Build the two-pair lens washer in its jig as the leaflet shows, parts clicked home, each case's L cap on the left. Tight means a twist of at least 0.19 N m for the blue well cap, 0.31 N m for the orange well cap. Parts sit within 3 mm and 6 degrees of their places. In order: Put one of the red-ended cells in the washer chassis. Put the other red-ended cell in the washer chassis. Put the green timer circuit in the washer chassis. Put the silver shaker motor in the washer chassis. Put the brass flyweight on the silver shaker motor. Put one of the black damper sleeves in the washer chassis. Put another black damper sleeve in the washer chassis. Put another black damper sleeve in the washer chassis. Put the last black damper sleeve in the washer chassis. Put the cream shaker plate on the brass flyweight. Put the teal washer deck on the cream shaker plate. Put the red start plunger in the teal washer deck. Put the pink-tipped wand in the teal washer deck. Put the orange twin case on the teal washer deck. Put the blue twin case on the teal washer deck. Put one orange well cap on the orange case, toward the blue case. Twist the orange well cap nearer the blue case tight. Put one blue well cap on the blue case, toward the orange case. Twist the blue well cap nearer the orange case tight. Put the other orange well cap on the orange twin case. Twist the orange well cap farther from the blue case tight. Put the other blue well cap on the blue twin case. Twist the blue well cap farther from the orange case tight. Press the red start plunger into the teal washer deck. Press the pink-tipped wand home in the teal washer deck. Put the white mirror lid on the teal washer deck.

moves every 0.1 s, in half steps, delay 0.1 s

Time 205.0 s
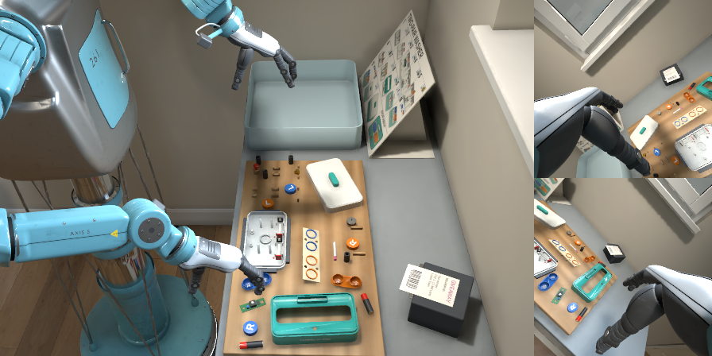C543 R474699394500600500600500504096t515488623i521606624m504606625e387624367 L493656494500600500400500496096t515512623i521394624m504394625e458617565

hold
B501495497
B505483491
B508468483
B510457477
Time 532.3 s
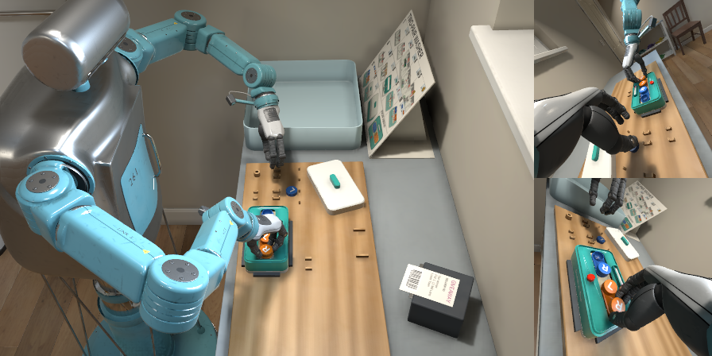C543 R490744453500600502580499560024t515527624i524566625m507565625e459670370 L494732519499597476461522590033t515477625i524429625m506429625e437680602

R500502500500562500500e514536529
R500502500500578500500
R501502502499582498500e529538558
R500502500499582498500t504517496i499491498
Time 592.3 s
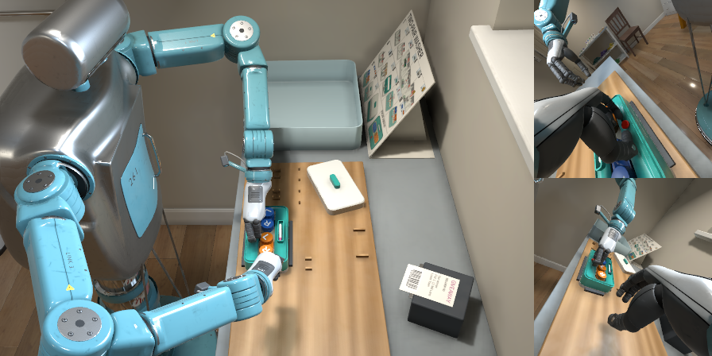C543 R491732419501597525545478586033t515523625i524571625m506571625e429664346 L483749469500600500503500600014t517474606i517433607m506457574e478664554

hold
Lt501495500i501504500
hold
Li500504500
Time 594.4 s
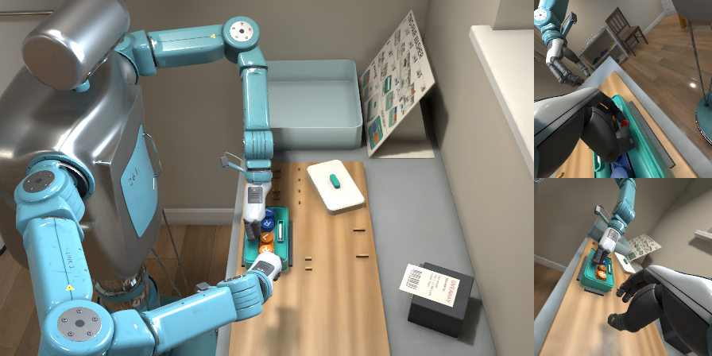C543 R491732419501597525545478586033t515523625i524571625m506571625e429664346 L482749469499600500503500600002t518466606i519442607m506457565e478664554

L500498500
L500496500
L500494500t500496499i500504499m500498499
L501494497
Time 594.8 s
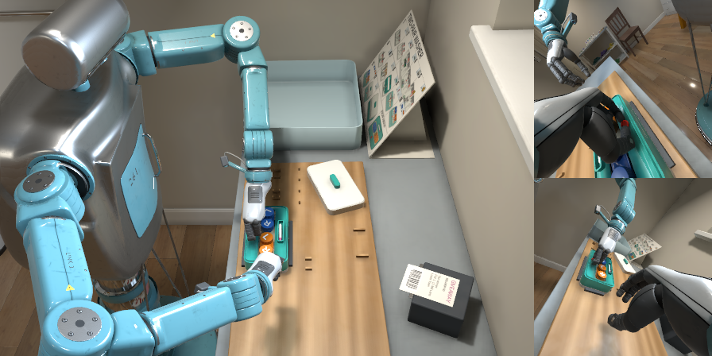C543 R491732419501597525545478586033t515523625i524571625m506571625e429664346 L482748469499600500503500600002t518466606i519442607m506456563e478664555

hold
hold
L500500500
hold
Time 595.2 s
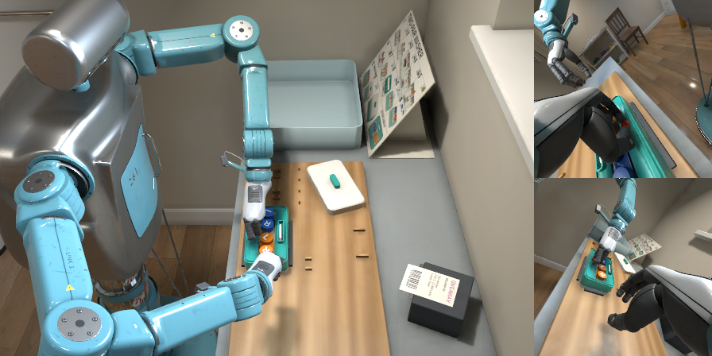C543 R491732419501597525545478586033t515523625i524571625m506571625e429664346 L483748469500600500503500600003t517466607i518442608m506455563e478664554

hold
L502500499504500502500
L501498497508500502500
L499498496509500503500t501495498i501505498
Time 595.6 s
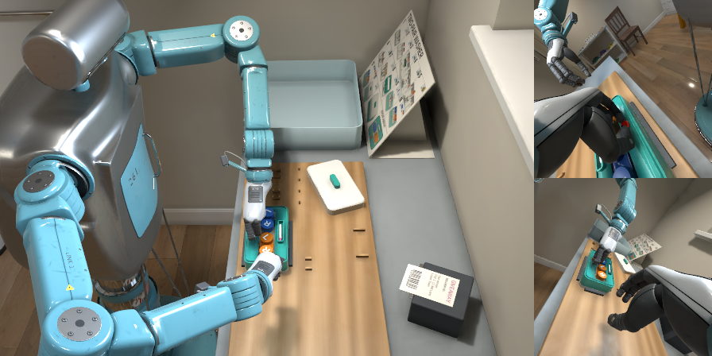C543 R491732419501597525545478586033t515523625i524571625m506571625e429664346 L483748469499600503503497600003t517466607i518442608m506455563e478663553

L501498497509500503500
L502498496509500503500
L502498496508500502500
L501500497506500501500
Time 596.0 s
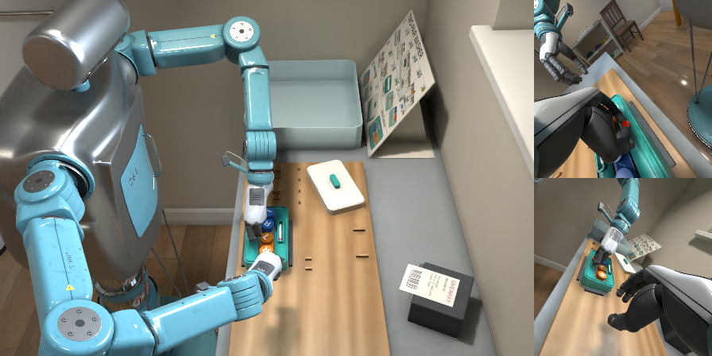C543 R491732419501597525545478586033t515523625i524571625m506571625e429664346 L483747469496599510503490599003t518466607i518443608m506455563e479662550

L499500498
hold
hold
hold
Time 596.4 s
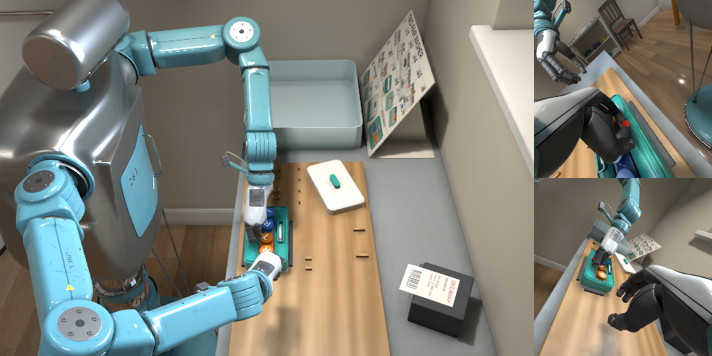C543 R491732419501597525545478586033t515523625i524571625m506571625e429664346 L483747469496599511503489599003t518466607i518443608m506455563e479662549

L501500497503500501500
L501502497504500499500
hold
L501504497502500499500
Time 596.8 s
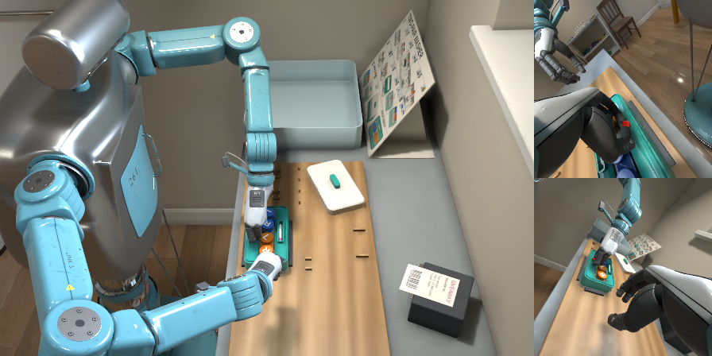C543 R491732419501597525545478586033t515523625i524571625m506571625e429664346 L483748468496599513503487599003t518467607i518443608m506455563e479662548

hold
hold
L499500498
hold
hold
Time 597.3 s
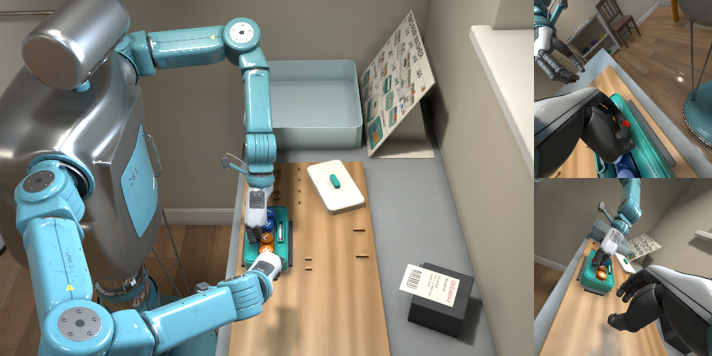C543 R491732419501597525545478586033t515523625i524571625m506571625e429664346 L483748468497599513503487599003t518467607i518443608m506455563e479662547

hold
L499502498t501496498i501503498
Lt500499499i500501499
Lt500501500i500499500
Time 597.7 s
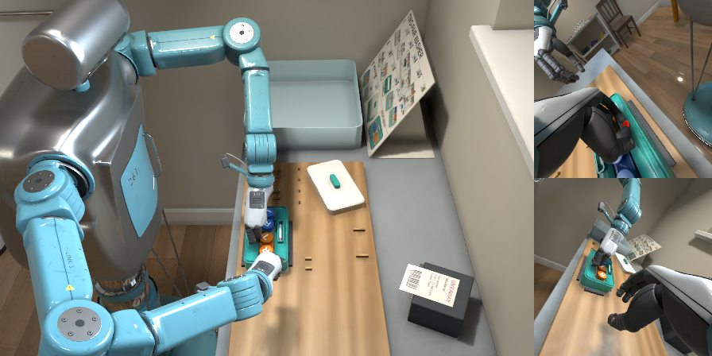C543 R491732419501597525545478586033t515523625i524571625m506571625e429664346 L483748468497599513503487599003t518467607i519442608m506455563e479662547

Lt500502500i500499500
Lt500503500i500498500
Lt500503500i500497500
Lt499505501i499493500m500501502
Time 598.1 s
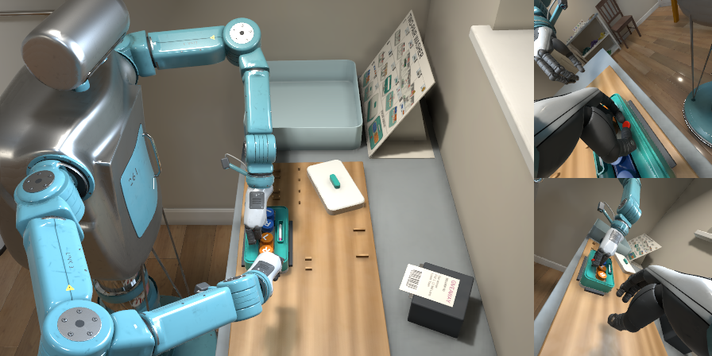C543 R491732419501597525545478586033t515523625i524571625m506571625e429664346 L483748468497599513503487599007t518470607i518440608m506455563e479662547

Lt499503500m500501505
L500498500i499495499m500500506
L500488500m500500506
L500476500m500500506
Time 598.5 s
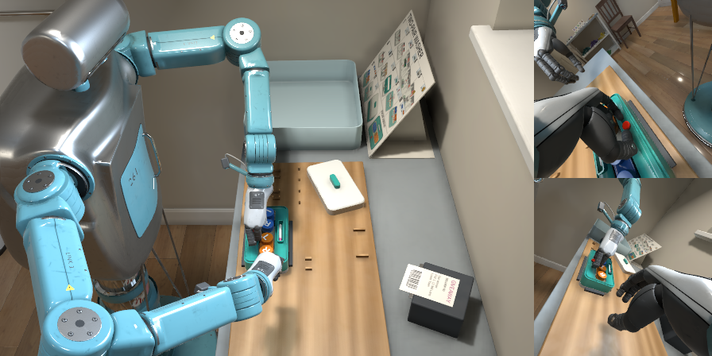C543 R491732419501597525545478586033t515523625i524571625m506571625e429664346 L483747468497599513503487599013t517473607i517434608m506455569e479661547

L500466500m500501505
L500458500
L500460500i500501500e497472507
L501470502m500500501
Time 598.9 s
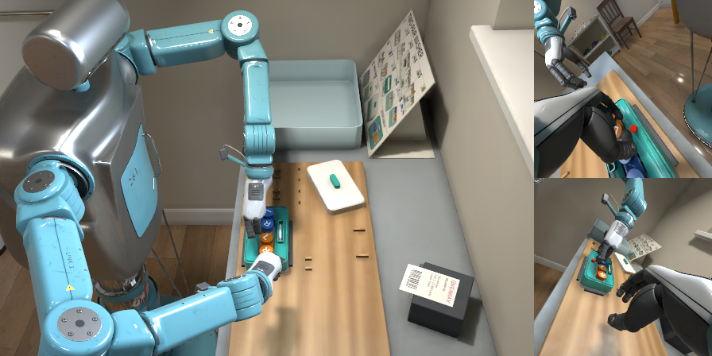C543 R491732419501597525545478586033t515523625i524571625m506571625e429664346 L483739468497599513503487599013t517473607i517433608m506456574e479656549

L500482500
hold
L500500500
hold
hold
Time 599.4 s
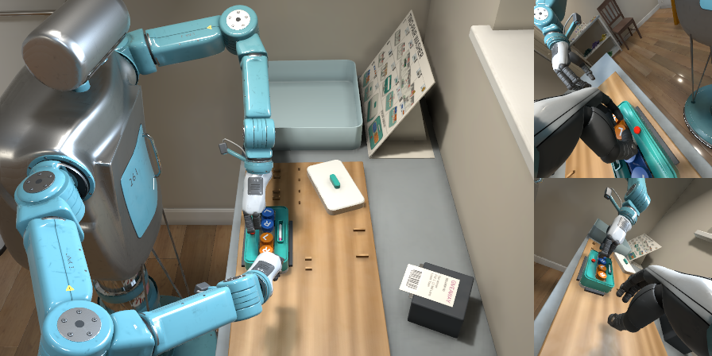C543 R491732419501597525545478586033t515523625i524571625m506571625e428664346 L483737468497599513503487599012t517473607i517434608m506456574e479655550

hold
Lt500500501i500499502m500500501
Lt501506509i499491511m499499512
Lt502520517i501477517m499489532
Lt500532515i505467513m498461546
Lt498531507i507471505m500439537
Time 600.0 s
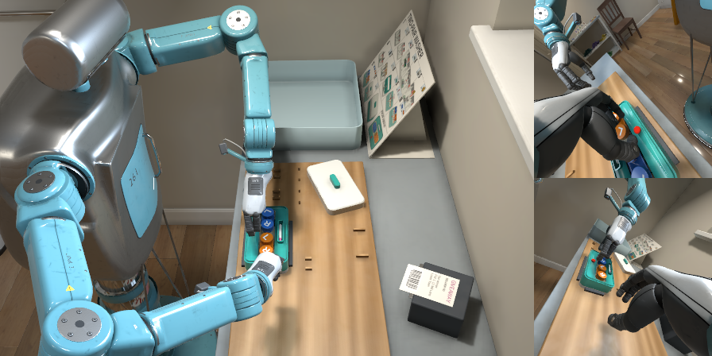C543 R491732419501597525545478586033t515523625i524571625m506571625e428664346 L483737468497599513503487599048t518491623i518410625m505446607e479655550

Li504485500m501454518
Lt498510498i503494499m502473502
Lm501490500
Lt499502500
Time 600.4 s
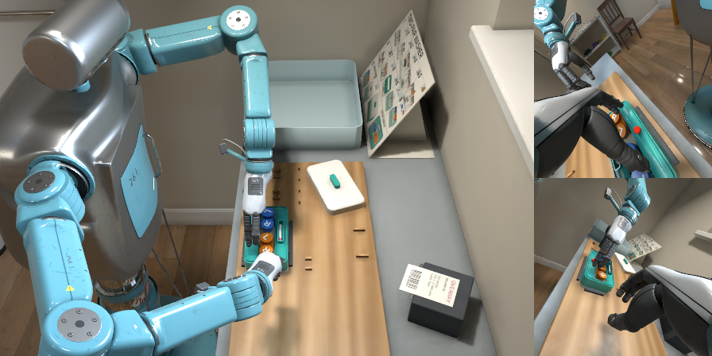C543 R491732419501597525545478586033t515523625i524571625m506571625e428664346 L483737468497599513503487599096t516511623i524394624m506396625e479655550

Lm500497500
L504500502500496500500t500490502i500503501m500504500
L517500515499484498500t500484501i500509501m500510499
L533498531499468496500t500485501i500511501m500512500
